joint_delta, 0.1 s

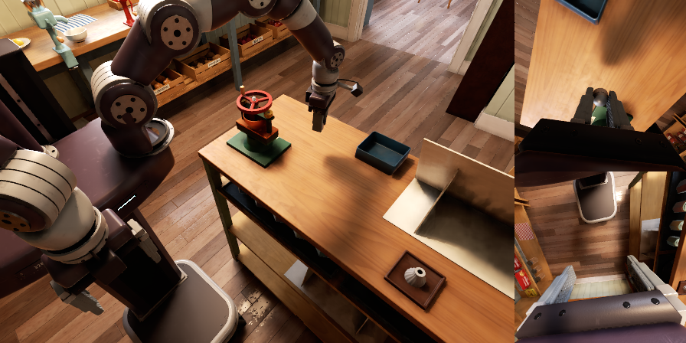R joints -38 4 19 123 0 34 38, 286 -9 265, 0 0 -100, 0 100 0, 94. L joints 68 50 18 72 -1 40 125, 235 640 124, -1 0 -100, 23 -97 -1, 26. Torso joints 860. Base. Camera 579 22 693, -48 46 -75, 75 66 -7

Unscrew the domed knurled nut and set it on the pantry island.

R500500500500500501500500 L481601486415503491397474 B500500500
